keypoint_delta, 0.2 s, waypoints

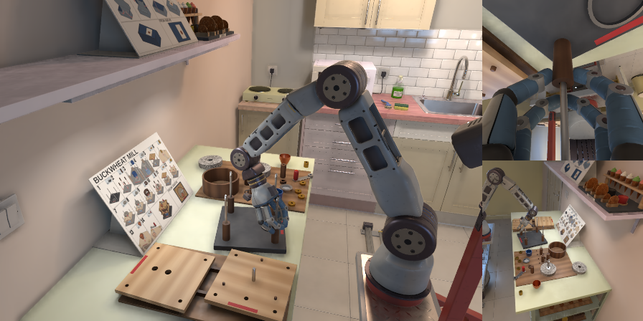R 131 654 883, 44 83 -34, 62 -1 78, 20, tips 19 -18 147, 18 19 147, -18 7 143, -18 -7 143. Base. Camera 746, 1 43 90, 100 -1 0

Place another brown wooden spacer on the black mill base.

R500500500497499497503499504t500500500i500501500m500501500r500499500
